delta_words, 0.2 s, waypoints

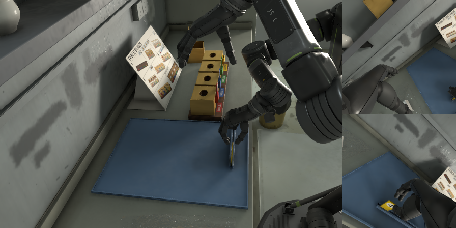R 147 686 835, -10 99 2, -98 -11 19, 16, tips 15 31 124, 24 62 125, 6 62 125, -10 40 66, -21 40 59. L 61 320 703, 0 100 0, 97 0 -23, 96, tips 15 12 123, 21 -106 124, 4 -106 125, -13 -107 122, -28 -104 102. Base. Camera 793, -5 56 83, 100 9 0

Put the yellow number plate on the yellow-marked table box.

R left 1 down 19 near 3 tipaway 0 close 1t500501500i500500500m500500499r500500499l500500500 L right 0 tipaway 0 B500500500
